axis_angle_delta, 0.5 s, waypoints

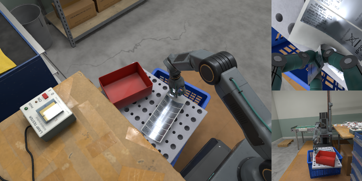R 574 -170 441, -31 -7 -95, 93 21 -32, 0, tips 0 -9 143, 4 1 144, -5 1 143. Camera 313 415 1470, 38 -34 -86, -68 -73 0

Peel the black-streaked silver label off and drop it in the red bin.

position: 0.1 -0.5 1.4; rotation: -0.74 0.53 0.42 0.1; gripper: 2.9; thumb: 0.0 2.1 -1.3; index: -3.0 -1.6 -2.8; middle: 2.9 -1.5 -2.7
